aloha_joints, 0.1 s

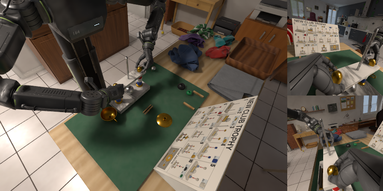R joints 76 51 -99 98 143 -52 -28, 405 -88 173, -66 39 -64, 50 86 1, 10, tips 12 26 104, 13 58 105, 5 37 53, -9 36 47, -19 35 42. L joints 62 69 -93 130 34 -18 95, 402 88 174, -13 -75 -64, -98 17 0, 23, tips 13 -15 104, 12 -64 106, 5 -36 61, -8 -34 52, -18 -33 47. Torso joints 775. Base. Camera 777 -321 657, -39 47 -79, 74 67 3
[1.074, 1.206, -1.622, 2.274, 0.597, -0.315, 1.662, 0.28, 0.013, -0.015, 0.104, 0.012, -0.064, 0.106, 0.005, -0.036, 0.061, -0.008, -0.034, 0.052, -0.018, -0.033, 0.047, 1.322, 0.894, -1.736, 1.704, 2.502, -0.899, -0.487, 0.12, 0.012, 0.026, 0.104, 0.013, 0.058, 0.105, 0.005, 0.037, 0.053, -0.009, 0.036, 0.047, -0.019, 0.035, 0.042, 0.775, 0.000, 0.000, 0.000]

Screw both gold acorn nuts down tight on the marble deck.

[1.081, 1.211, -1.629, 2.274, 0.607, -0.310, 1.655, 0.27, 0.013, -0.016, 0.104, 0.012, -0.064, 0.106, 0.005, -0.036, 0.062, -0.008, -0.034, 0.055, -0.018, -0.033, 0.048, 1.323, 0.894, -1.736, 1.705, 2.501, -0.896, -0.484, 0.00, 0.019, 0.062, 0.083, 0.021, 0.017, 0.081, 0.005, 0.038, 0.053, -0.009, 0.036, 0.046, -0.018, 0.035, 0.042, 0.775, 0.000, 0.000, 0.000]
